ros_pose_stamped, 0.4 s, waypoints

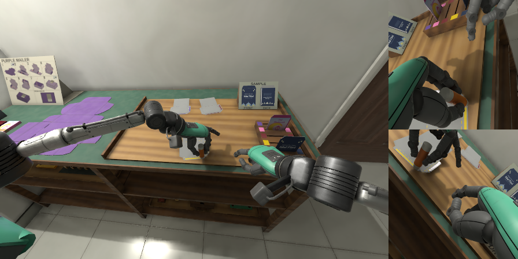R 450 -37 813, 13 10 -99, 83 54 16, 0, tips 33 78 95, 29 110 121, 6 40 64, -10 37 59, -22 37 55. L 492 127 809, -1 -8 -100, -67 74 -5, 12, tips 16 -32 124, 21 -59 127, 4 -58 126, -16 -137 106, -20 -37 55. Base. Head 18 29. Camera 189 28 1205, 69 27 -67, 30 -95 -7
right_pose: {position: {x: 0.4498, y: -0.0371, z: 0.8131}, orientation: {x: 0.473, y: 0.877, z: 0.076, w: 0.031}}
right_gripper: {position: 0.0000}
right_thumb: {thumb_x: 0.0331, thumb_y: 0.0782, thumb_z: 0.0947}
right_index: {index_x: 0.0293, index_y: 0.1102, index_z: 0.1213}
right_middle: {middle_x: 0.0055, middle_y: 0.0401, middle_z: 0.0637}
right_ring: {ring_x: -0.0097, ring_y: 0.0374, ring_z: 0.0589}
right_little: {little_x: -0.0218, little_y: 0.0372, little_z: 0.0546}
left_pose: {position: {x: 0.4923, y: 0.1272, z: 0.8092}, orientation: {x: 0.361, y: -0.932, z: 0.037, w: 0.020}}
left_gripper: {position: 0.0117}
left_thumb: {thumb_x: 0.0156, thumb_y: -0.0317, thumb_z: 0.1238}
left_index: {index_x: 0.0211, index_y: -0.0592, index_z: 0.1269}
left_middle: {middle_x: 0.0040, middle_y: -0.0576, middle_z: 0.1256}
left_ring: {ring_x: -0.0164, ring_y: -0.1366, ring_z: 0.1063}
left_little: {little_x: -0.0204, little_y: -0.0373, little_z: 0.0547}
base: {forward: 0.0000, left: 0.0000, turn_left: 0.000}
head: {pan: 0.315, tilt: 0.511}

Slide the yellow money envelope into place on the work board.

right_pose: {position: {x: 0.4500, y: -0.0369, z: 0.8131}, orientation: {x: 0.473, y: 0.877, z: 0.076, w: 0.031}}
right_thumb: {thumb_x: 0.0331, thumb_y: 0.0786, thumb_z: 0.0944}
right_middle: {middle_x: 0.0055, middle_y: 0.0397, middle_z: 0.0642}
right_ring: {ring_x: -0.0097, ring_y: 0.0375, ring_z: 0.0589}
right_little: {little_x: -0.0217, little_y: 0.0372, little_z: 0.0545}
left_pose: {position: {x: 0.4887, y: 0.1365, z: 0.8068}, orientation: {x: 0.327, y: -0.944, z: 0.033, w: 0.024}}
left_gripper: {position: 0.0000}
left_thumb: {thumb_x: 0.0165, thumb_y: -0.0429, thumb_z: 0.1207}
left_index: {index_x: 0.0206, index_y: -0.0507, index_z: 0.1239}
left_middle: {middle_x: 0.0041, middle_y: -0.0529, middle_z: 0.1233}
left_ring: {ring_x: -0.0163, ring_y: -0.1365, ring_z: 0.1063}
left_little: {little_x: -0.0202, little_y: -0.0367, little_z: 0.0553}
